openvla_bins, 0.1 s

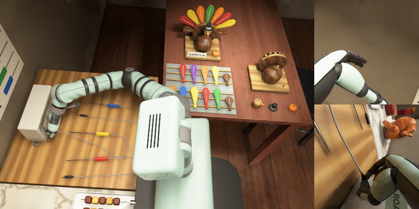R -459 118 1117, -53 43 73, -2 85 -52, 2, tips 15 28 90, 16 47 91, 6 38 53. L -337 261 555, -65 -44 62, 76 -30 58, 81, tips 13 10 103, 18 -89 104, 3 -89 105. Base. Camera 1069, 5 -52 -85

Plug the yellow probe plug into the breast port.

126 127 128 128 128 128 1 128 128 128 128 128 128 128 128 128 128 128 128 128 128 128 255 128 128 128 128 128 128 128 128 128 128 128 128
